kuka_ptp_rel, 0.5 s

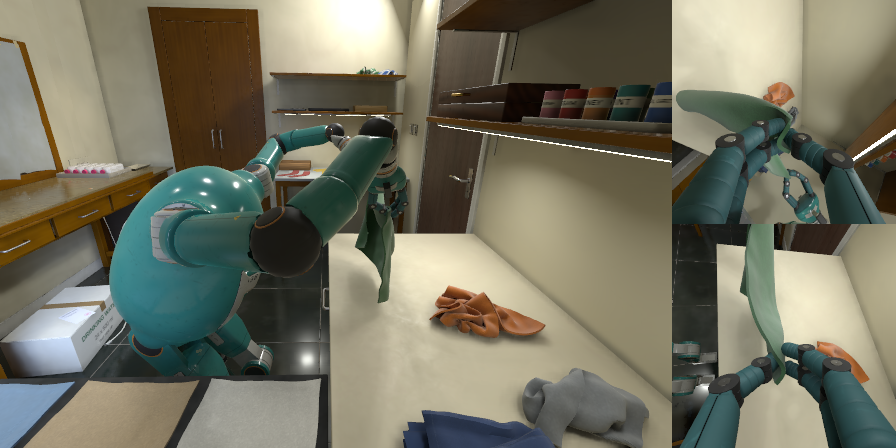R joints 116 65 -54 102 -72 75 -115, 518 -40 1109, 22 55 -80, 97 -2 25, 0, tips 0 -11 147, 12 5 147, -12 5 148. L joints 121 119 -75 124 120 -45 -168, 491 281 1127, 64 -52 -57, 61 -9 78, 0, tips 0 6 146, 12 -7 148, -12 -4 147. Torso joints 398. Base. Camera 432 -778 1347, -6 93 -36, 100 7 1

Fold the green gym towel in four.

R: PTP_REL {A1 1.42, A2 -0.48, A3 -0.17, A4 -0.74, A5 -0.09, A6 2.14, A7 -0.49}
L: PTP_REL {A1 -0.39, A2 0.92, A3 -1.05, A4 0.54, A5 0.73, A6 2.18, A7 -1.51}
